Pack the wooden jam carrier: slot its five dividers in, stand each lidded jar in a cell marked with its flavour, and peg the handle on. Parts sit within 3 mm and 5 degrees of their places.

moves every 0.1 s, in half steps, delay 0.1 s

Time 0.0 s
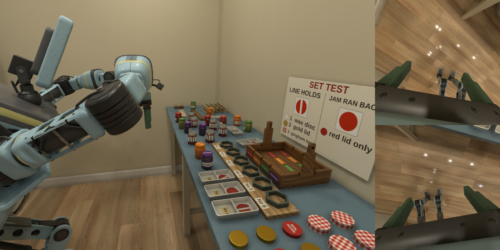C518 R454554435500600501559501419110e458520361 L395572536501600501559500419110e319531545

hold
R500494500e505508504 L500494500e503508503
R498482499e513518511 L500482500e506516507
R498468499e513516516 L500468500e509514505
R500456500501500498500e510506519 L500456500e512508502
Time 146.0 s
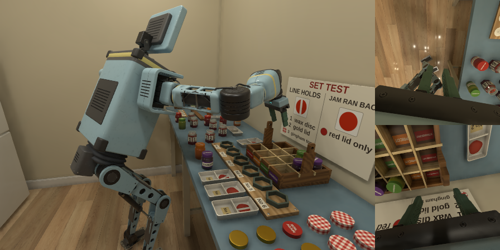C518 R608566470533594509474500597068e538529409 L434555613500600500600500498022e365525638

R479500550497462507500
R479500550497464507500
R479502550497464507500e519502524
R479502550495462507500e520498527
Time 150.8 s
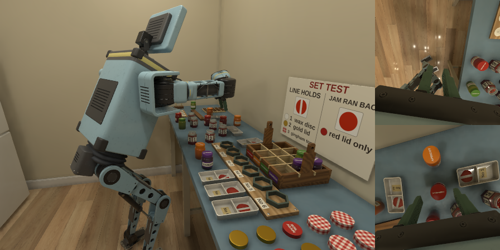C518 R565577582526597504517500401068e549529503 L434555613500600500600500498022e365525638

R500534500500498500500
R500510500
hold
hold
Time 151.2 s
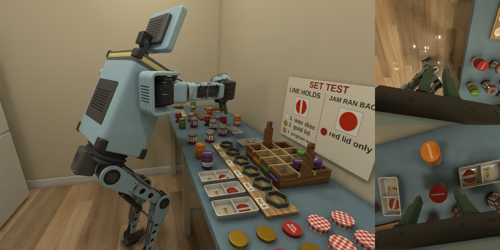C518 R565583582526597504518500402068e549532503 L434555613500600500600500498022e365525638

R500514500
R502530501
R502540501500502500500
R501538503
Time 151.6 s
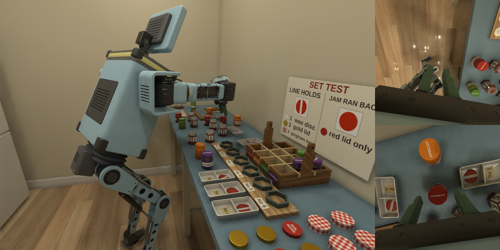C518 R565587582525597504518500402068e549533503 L434555613500600500600500498022e365525638

R500536500
R500528500
R500514500
hold
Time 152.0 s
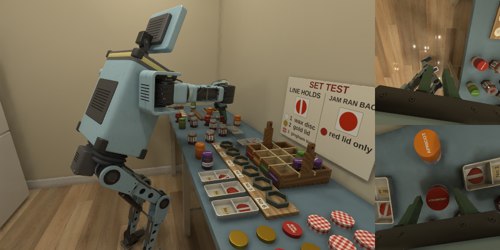C518 R565594582526597504517500401068e548537503 L434555613500600500600500498022e365525638

hold
R500500500500500500460
R500500500500500500460
R500500500500500500460
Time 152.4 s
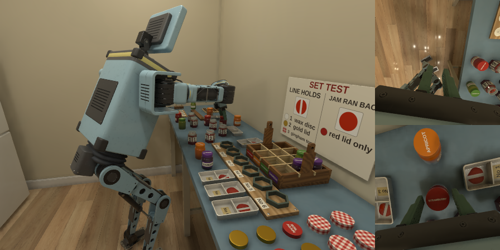C518 R565594582526597504517500401054e548537503 L434555613500600500600500498022e365525638

R500500500500500500460
R500500500500500500490
R500500500500500500490
R500500500500500500490
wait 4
R500474500
R500444500
R502412501
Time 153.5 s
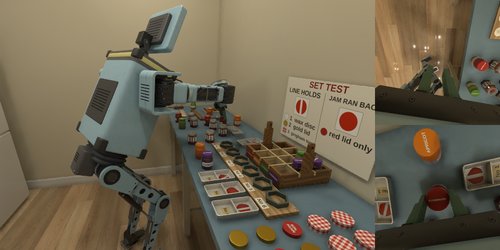C518 R565592582526597504517500401046e549537503 L434555613500600500600500498022e365525638

R500394500
R500382500
R500384500
R503386499500502500500
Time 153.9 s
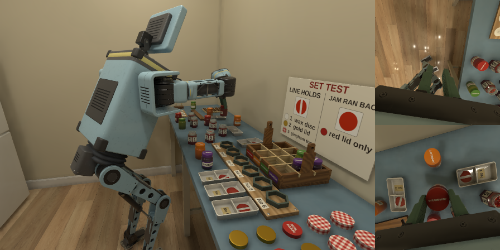C518 R565571582525597505517500401046e549526503 L434555613500600500600500498022e365525638

R502386494500508500500
R506390485500516500500
R507396477500524500500e485434501
R509416469500532500500e486434491
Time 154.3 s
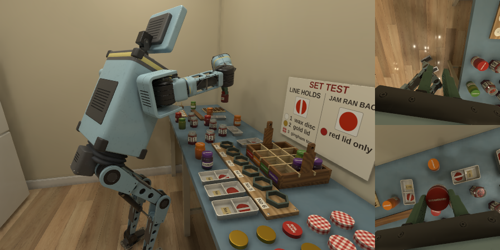C518 R566547581525597503511500401046e547513505 L434555613500600500600500498022e365525638

R511444466501536498500e490442486
R512470464501538498500e495454479
R512486462500538500500e499466480
R510494461500538500500e501474479
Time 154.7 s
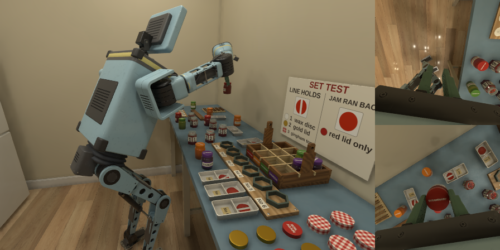C518 R568534574526597497486500401046e544501502 L434555613500600500600500498022e365525638

R510498463500538500500e501480479
R510498463500538500500e505488482
R510498463498538499500e501484481
R510498463500538500500e501482481
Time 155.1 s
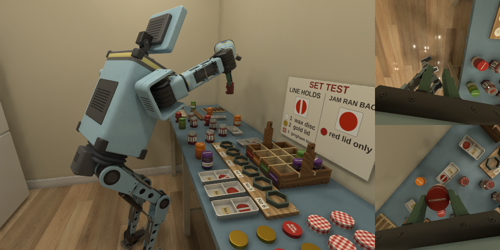C518 R570533565523597490458500409046e545497497 L434555613500600500600500498022e365525638

R510500463500538500500e503488480
R510500463500538500500
R510498463500538500500
R508500462500538500500
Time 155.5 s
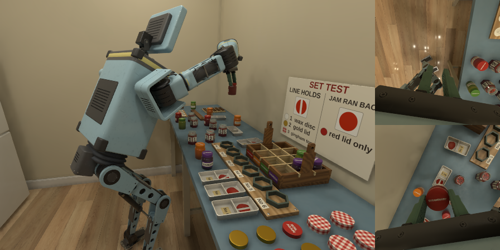C518 R572533557519597483434500425046e546494493 L434555613500600500600500498022e365525638

R507498464500538500500
R510498463498540499500e499486480
R509498465500538500500e497480480
R509498465500538500500
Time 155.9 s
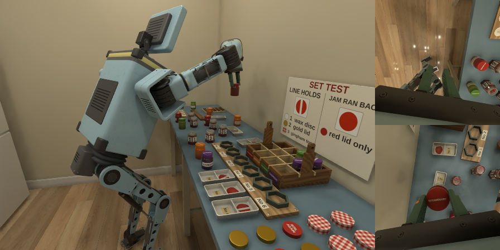C518 R574533549513597478415500447046e547493488 L434555613500600500600500498022e365525638

R507498464500538500500
R507498464500538500500
R507498464500538500500
R509498465498538499500
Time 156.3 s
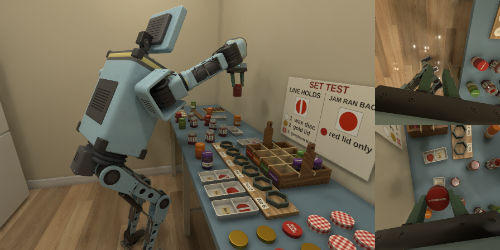C518 R575533542506597475404500474046e548492483 L434555613500600500600500498022e365525638

R509498465498538499500
R508500467500538500500
R507500464501538498500
R507498464501538498500
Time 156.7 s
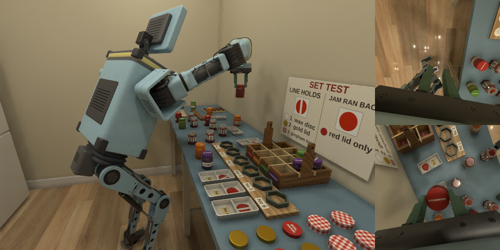C518 R577533534499597474400499502046e549493478 L434555613500600500600500498022e365525638

R508496467500538500500
R508498467500538500500
R508500467500538500500
R508500467500538500500e502498473
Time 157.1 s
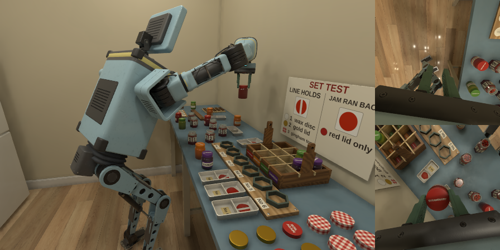C518 R579533527492597476405500531046e551493472 L434555613500600500600500498022e365525638

R508498469500536500500e499494474
R503498480500522500500e500498483
hold
hold
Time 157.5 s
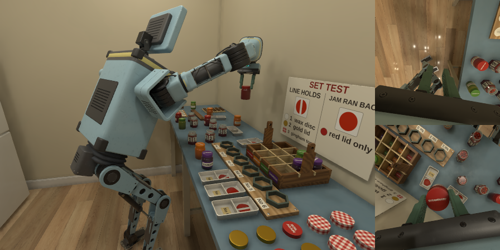C518 R580533521486597478415500552046e551493466 L434555613500600500600500498022e365525638

R501498503500500500500
hold
hold
R503498486500516500500
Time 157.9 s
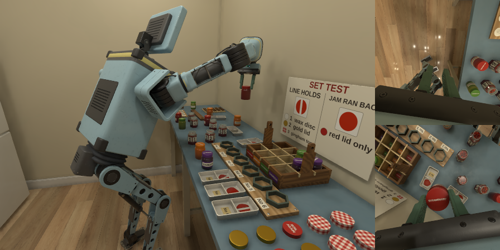C518 R580533521486597478415500553046e551493467 L434555613500600500600500498022e365525638

R506498472500532500500
R509498465500538500500
R509500465500538500500
R508498467500538500500
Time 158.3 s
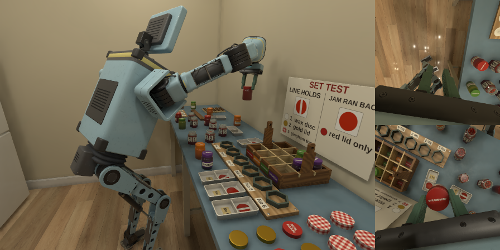C518 R582533516482597481427499568046e551494462 L434555613500600500600500498022e365525638

R508498467500538500500
R509498469498538499500
R509500469498538499500
R510498467500538500500
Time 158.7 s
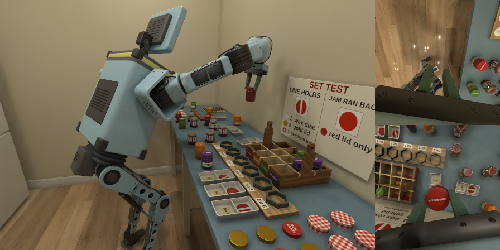C518 R583533509477596487449500586046e551495455 L434555613500600500600500498022e365525638

R510498467501538498500
R510498467501538498500e494500466
R508500467500538500500e494500466
R508498467500538500500
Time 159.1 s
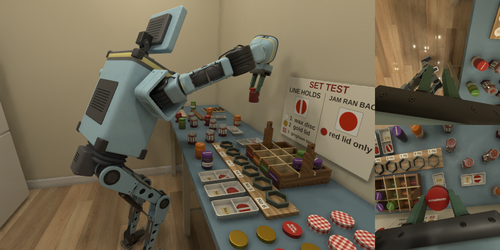C518 R586533502475597494476500597046e551496448 L434555613500600500600500498022e365525638

R509498469500538500500
R511498470500538500500e499520470
R512498468500538500500
R512500468500538500500
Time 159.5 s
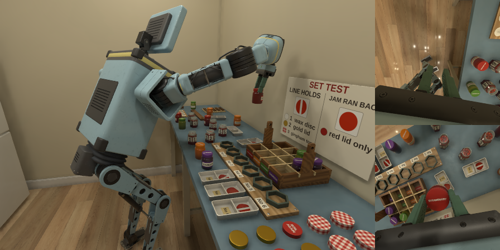C518 R588533495474597502505500600046e550499441 L434555613500600500600500498022e365525638

R510498467498538499500
R510498467498538499500
R512498468500538500500e494520470
R512500468500538500500
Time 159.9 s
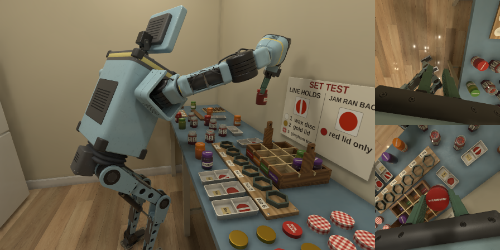C518 R590533488475597508533500594046e548501434 L434555613500600500600500498022e365525638

R512500468500538500500
R512498468500538500500e495520474
R512498468500538500500e493522474
R513500466500538500500
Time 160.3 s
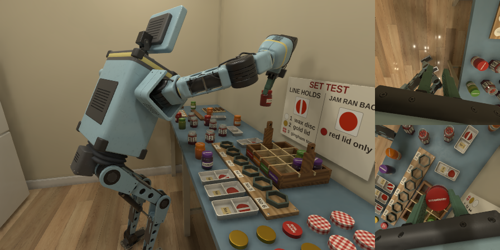C518 R592533481478596515556500583046e547506428 L434555613500600500600500498022e365525638

R512498468501538498500
R512498468501538498500e492522476
R512498468500538500500e496526481
R513504466499538502500
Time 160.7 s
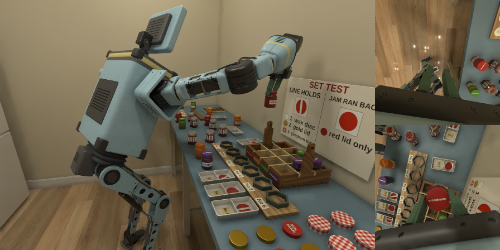C518 R595533473485597521579499561046e545510422 L434555613500600500600500498022e365525638

R513512466500538500500
R513530466498538499500
R510550467500536500500
R509578471500530500500
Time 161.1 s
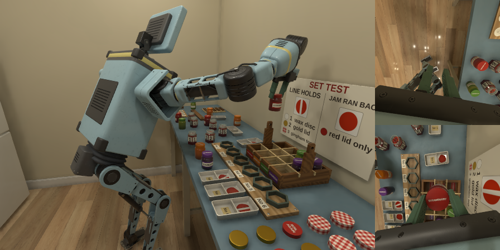C518 R598536466491597524594500535046e543515417 L434555613500600500600500498022e365525638

R508598478500524500500
R505610487500516500500
R500604494500508500500
R499584497
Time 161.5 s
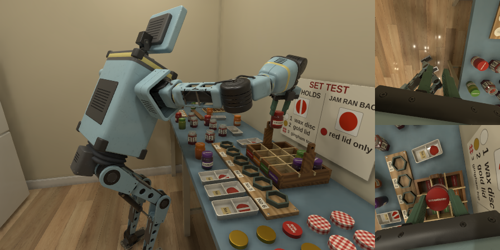C518 R600556461495597526599500517046e539524410 L434555613500600500600500498022e365525638

R499558497
R499530497
hold
hold
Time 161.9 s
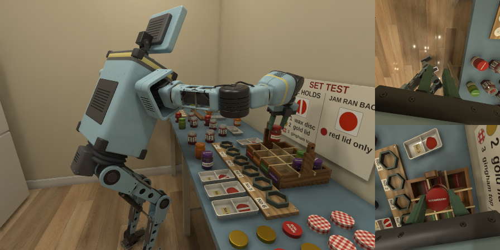C518 R600570461495597526599500516046e537527407 L434555613500600500600500498022e365525638

hold
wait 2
R501496503
hold
hold
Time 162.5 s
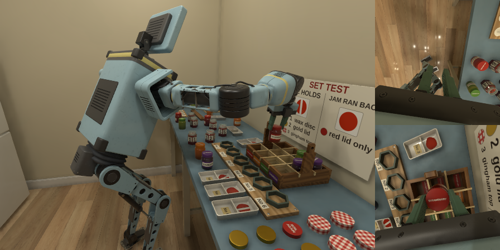C518 R600570461496597526599500516046e537527408 L434555613500600500600500498022e365525638

hold
R496518511
R493536523
R495554519
R497562507
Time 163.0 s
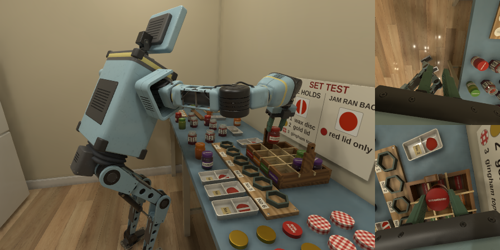C518 R599574464496597525599500516046e538527408 L434555613500600500600500498022e365525638

R497560501
R498548499
R500536500
R500528500
